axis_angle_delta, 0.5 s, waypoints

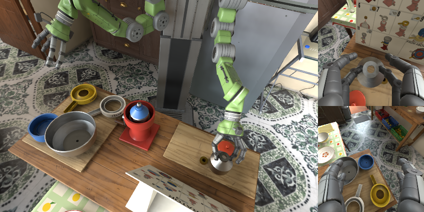R 464 -567 360, 51 -49 -71, -70 -72 0, 126, tips 18 -74 147, 18 74 147, -18 74 147, -18 -74 147. L 718 182 144, 71 -4 -70, -6 -100 -1, 64, tips 18 40 147, 18 -40 147, -18 -26 149, -18 26 149. Base. Camera 1051 -93 807, -65 -1 -76, -8 100 5

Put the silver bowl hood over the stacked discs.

right position: -0.1 -0.1 0.0; rotation: 0.74 -0.66 0.11 0.1; thumb: 0.0 0.0 0.0; index: 0.0 0.0 0.0; middle: 0.0 0.0 0.0; ring: 0.0 0.0 0.0
left position: -5.8 -14.1 12.9; rotation: 0.01 -0.02 -1.00 15.7; gripper: 6.4; thumb: 0.0 0.0 0.0; index: 0.0 0.0 0.0; middle: 0.0 1.0 -0.2; ring: 0.0 -1.0 -0.2
base: 0.0 0.0 0.0
